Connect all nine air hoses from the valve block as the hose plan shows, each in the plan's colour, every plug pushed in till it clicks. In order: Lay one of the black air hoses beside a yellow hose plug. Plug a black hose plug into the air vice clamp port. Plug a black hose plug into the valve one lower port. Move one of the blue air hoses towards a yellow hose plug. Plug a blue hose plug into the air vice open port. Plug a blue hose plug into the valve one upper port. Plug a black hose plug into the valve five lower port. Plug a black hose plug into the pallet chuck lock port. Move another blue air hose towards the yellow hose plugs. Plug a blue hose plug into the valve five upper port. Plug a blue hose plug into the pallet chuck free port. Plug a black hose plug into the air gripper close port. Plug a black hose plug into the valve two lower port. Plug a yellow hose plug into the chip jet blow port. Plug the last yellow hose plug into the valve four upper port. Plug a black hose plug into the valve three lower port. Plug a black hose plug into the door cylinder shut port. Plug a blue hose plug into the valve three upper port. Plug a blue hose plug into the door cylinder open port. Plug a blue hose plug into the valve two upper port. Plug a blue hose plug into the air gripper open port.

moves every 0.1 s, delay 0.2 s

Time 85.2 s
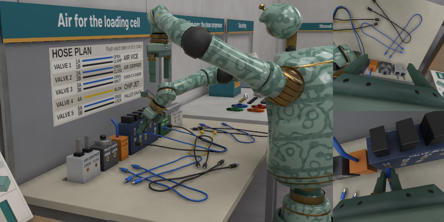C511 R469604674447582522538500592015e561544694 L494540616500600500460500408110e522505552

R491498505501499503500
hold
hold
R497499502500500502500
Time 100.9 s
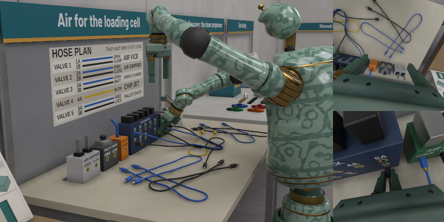C511 R490617722447582523540500592014e583549734 L494540616500600500460500408110e522505552

R488500506
hold
hold
hold
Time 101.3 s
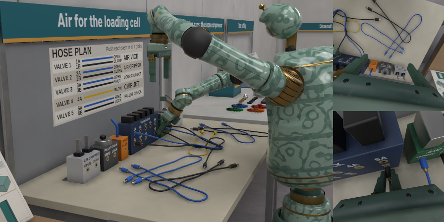C511 R489617722447582523540500592014e582550733 L494540616500600500460500408110e522505552

R495499503
R499499501501500502514
hold
hold
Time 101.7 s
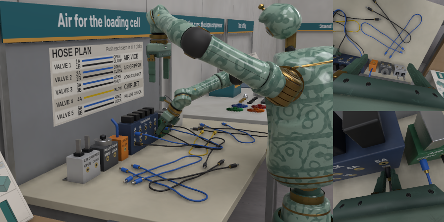C511 R489617722447581523540500592017e583549734 L494541616500600500460500408110e522505552

R501499499
R502498499
R502494499
R503488499 L501501500500501500495
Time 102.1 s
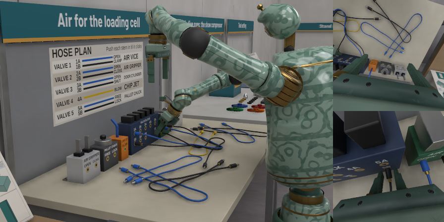C511 R488617722446581523540500592028e583550734 L494541616500600500460500408110e522505552

R508484497 L506506502499505498500
R514481493 L512514505498509496485
R523474490 L519524509496516494500
R530467488 L525532511495522492488
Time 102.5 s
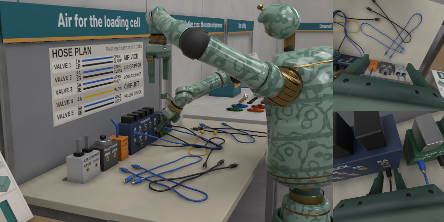C511 R492611721446581523540500592028e585546737 L496544618503600499454500411093e521507553

R536463491500497501500 L529536512493525491500
R541463496500494501500e535475522 L530538513492526492487
R543468506501491501500 L530538513491526493500
R544473515501487502500 L529538513490527493488
